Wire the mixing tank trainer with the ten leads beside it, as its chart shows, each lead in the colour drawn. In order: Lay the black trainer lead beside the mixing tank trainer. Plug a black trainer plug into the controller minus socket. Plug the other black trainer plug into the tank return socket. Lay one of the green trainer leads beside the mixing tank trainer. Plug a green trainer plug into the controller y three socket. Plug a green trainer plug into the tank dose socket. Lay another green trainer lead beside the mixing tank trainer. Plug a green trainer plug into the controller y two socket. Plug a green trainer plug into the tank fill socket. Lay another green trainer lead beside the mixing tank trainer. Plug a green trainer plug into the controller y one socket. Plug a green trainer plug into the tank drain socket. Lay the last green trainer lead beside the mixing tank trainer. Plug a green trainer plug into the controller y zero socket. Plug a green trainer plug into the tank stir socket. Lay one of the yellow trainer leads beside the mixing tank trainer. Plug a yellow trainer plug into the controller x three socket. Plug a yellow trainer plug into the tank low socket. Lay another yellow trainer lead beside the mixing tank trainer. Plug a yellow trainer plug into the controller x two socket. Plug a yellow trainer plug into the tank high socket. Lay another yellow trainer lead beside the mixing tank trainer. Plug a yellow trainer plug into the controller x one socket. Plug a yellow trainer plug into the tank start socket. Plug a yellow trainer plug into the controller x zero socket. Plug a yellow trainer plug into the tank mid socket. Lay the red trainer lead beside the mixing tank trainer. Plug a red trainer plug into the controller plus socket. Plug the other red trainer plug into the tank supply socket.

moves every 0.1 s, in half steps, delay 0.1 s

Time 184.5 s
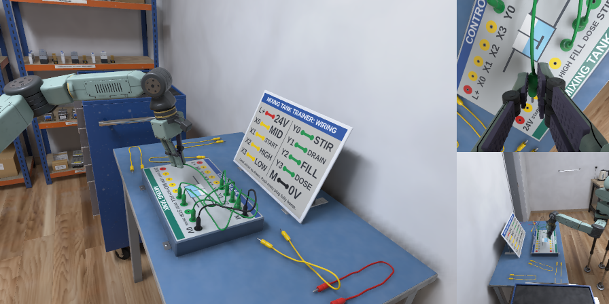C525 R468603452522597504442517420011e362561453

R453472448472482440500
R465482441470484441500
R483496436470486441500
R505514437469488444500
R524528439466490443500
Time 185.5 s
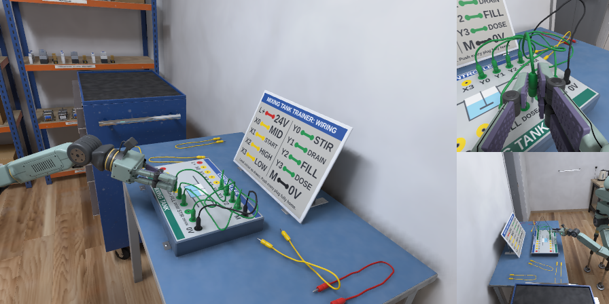C525 R468606423596522485484503401011e325627437

R534532487
R518516496500500500500
R506508499
hold
hold
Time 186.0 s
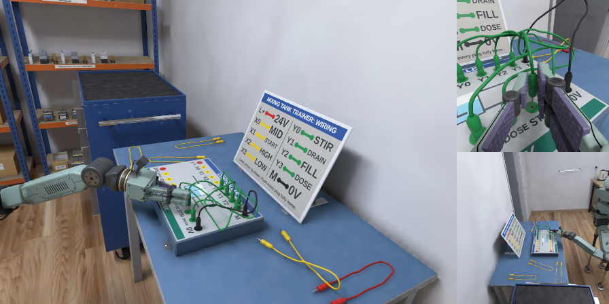C525 R476614419598515484484500401011e332637433

R500504500498500501500
R498508501
R498510501
R500508500
R500512500
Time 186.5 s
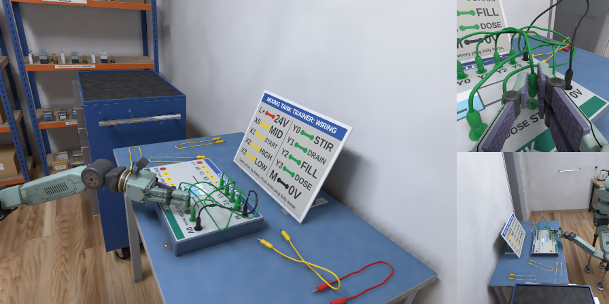C525 R476615420598515484484499401011e331638432

R500514500
R500510500
hold
R500504500499500503500
hold
hold
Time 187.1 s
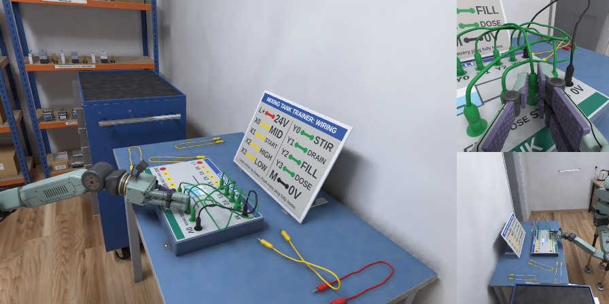C525 R476617420598515485485499401011e331639431

R502516499500500504500
R502526499501500506500
R502530499501500506500
R503532501
R503528501500502509500
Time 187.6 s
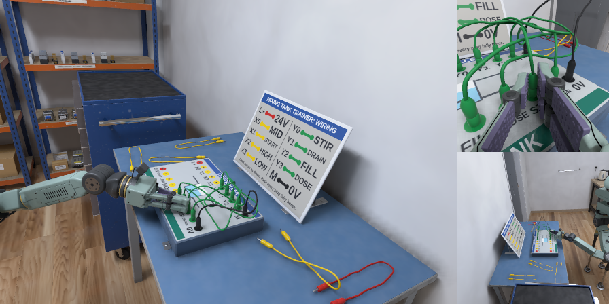C525 R476620420598516485485500401011e331639431

hold
hold
R502512499500500504500
R500500500501500502500
R500498500500500500500
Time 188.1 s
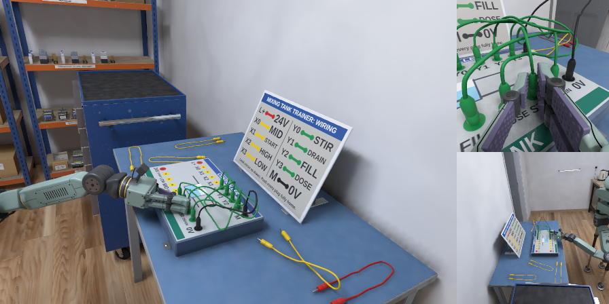C525 R476620420598516485485499401011e330639431

R500496500500500500514
hold
hold
hold
R499502503
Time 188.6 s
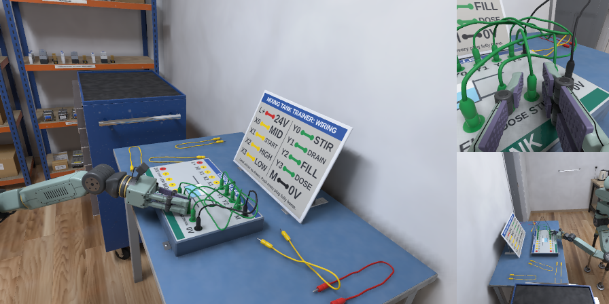C525 R476619419598516484484499401025e330639431

R487500506
R470496507
R441484506501500502500
R420470502504502505500
R431442493511502515500
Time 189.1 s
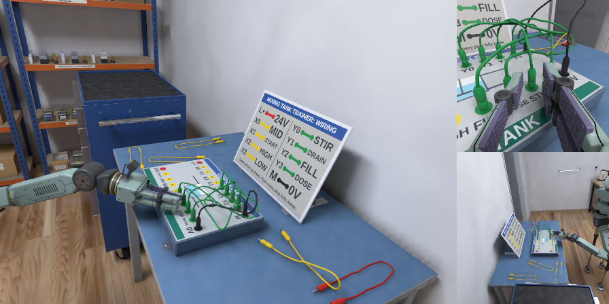C525 R467617420597517485485500401025e324636429

R457412486518504525500
R485396485522506530500
R502390490524508529500
R514390492524508529500
R524388490524510529500
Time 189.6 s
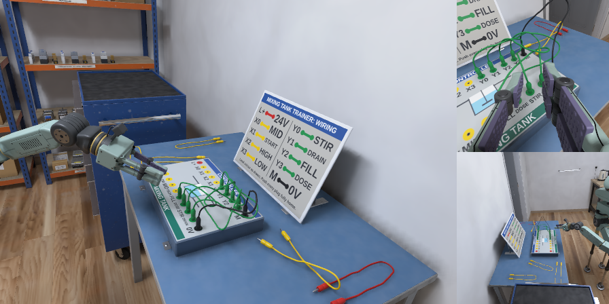C525 R460593418590541486479513403025e321607443

R534392483521510528500
R546402475521510528500
R565418465521512528500
R582436457519512529500
R586460453518510525500
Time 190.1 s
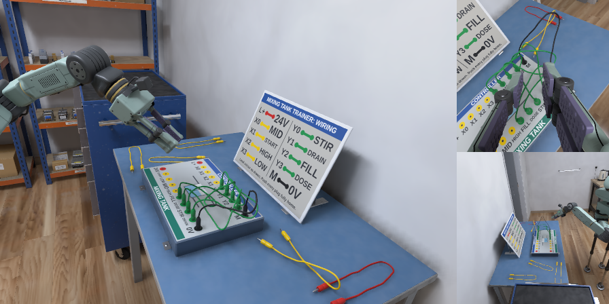C525 R472568411573567488464523409025e347564453

R582474457514510518500e624436474
R562486468507506510500e598482485
R539496480e560502493
R518500492502498499500e523500497
hold
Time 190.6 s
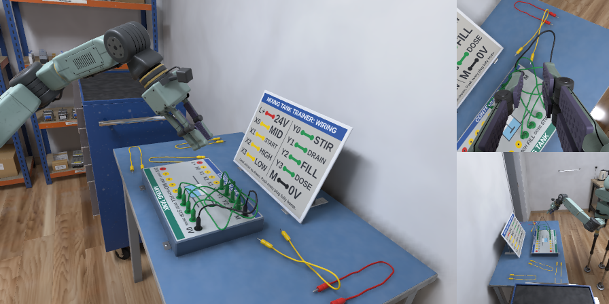C525 R489562403564576489456524413025e375550449

hold
hold
hold
B501500500
B502497500
B503490500
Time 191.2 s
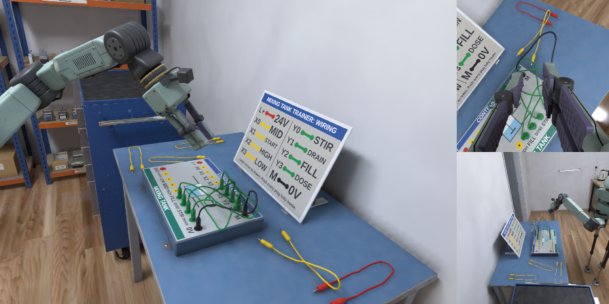C525 R489562403564576490457525413025e375550448

B505483500
B508476500
B510470500
B511466500
B512462499
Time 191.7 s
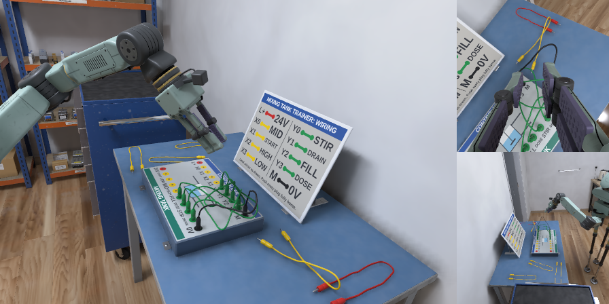C525 R498562399564576490457525413025e385550444

B513460499
B514458500
B513459500
B512460500
B511464500
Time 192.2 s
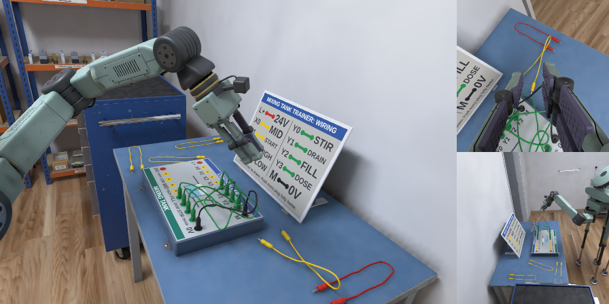C525 R518562389564576490457525413025e405550434

B511468500
B509474500
B507480500
B504486500
B502493500
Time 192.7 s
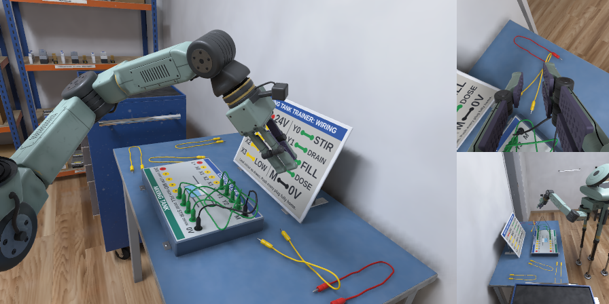C525 R533563381564576490457525413025e420550427

hold
hold
hold
hold
hold
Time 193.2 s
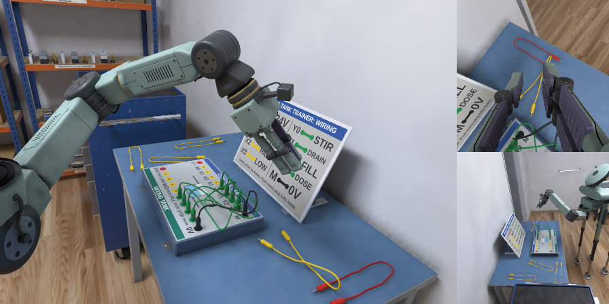C525 R534562380564576490457525413025e421550426

hold
R510514498501500502500
R523532492502502505500
R543558483511510519500e572508486
R557580475518518536500e618516470
R567598468522524545500e641512449
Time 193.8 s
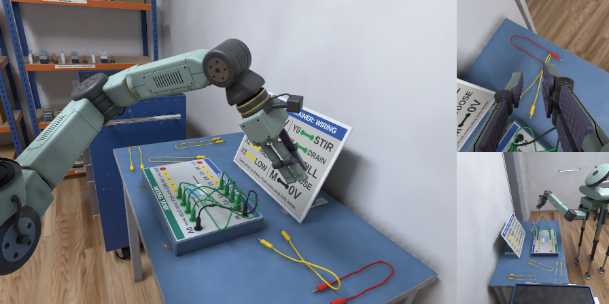C525 R538567379561578491455525414025e428551425

R571604467522528549500
R571602467521530552500
R568600466517528549500
R562600468514524542500
R551594473510520533500e592532407
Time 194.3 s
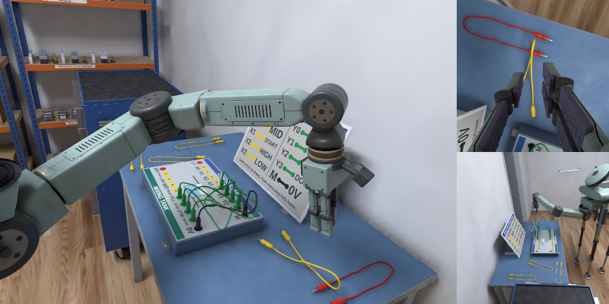C525 R558595370515599496425509434025e466555406

R536576482506512519500e556526438
R516548493e519522483
R504524500
hold
hold
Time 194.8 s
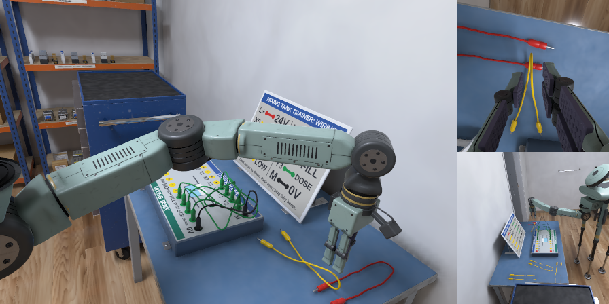C525 R566612367499600500419499442025e480562393

hold
R501512502500498500500
R501524502500496500500
R499540503500492500500
R499548503499490498500
